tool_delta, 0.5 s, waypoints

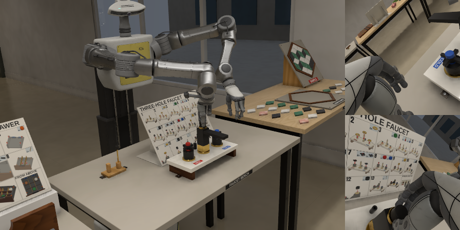R 110 517 1493, -1 100 0, 5 0 100, 21, tips 15 31 134, 26 67 135, 8 69 136, -11 44 66. L 281 546 1678, -1 100 0, -46 0 89, 46, tips 14 -20 134, 26 -82 136, 7 -82 135, -11 -44 71. Base. Camera 717, -2 30 95, 100 6 0

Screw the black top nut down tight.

R501500500500499553481t504539482i496482493m498482492r500502495 L500500500500500500501t500500500i500500500m500500500r500500500 B500500500
